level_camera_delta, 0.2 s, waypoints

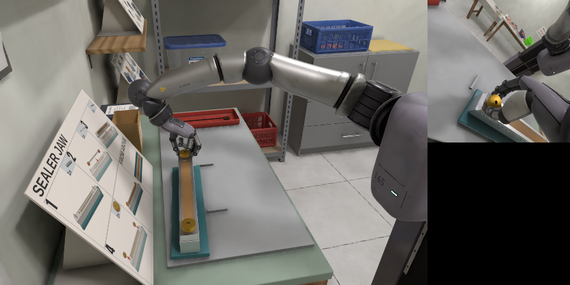R -84 456 726, 0 100 0, 100 0 -7, 22, tips 13 22 104, 21 55 105, 5 57 105, -8 36 47. Base. Camera 544, -1 51 86, 100 1 0

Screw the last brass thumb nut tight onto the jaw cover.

R500500500500578500485t501511497i499494498m500495498r500500499 B500500500
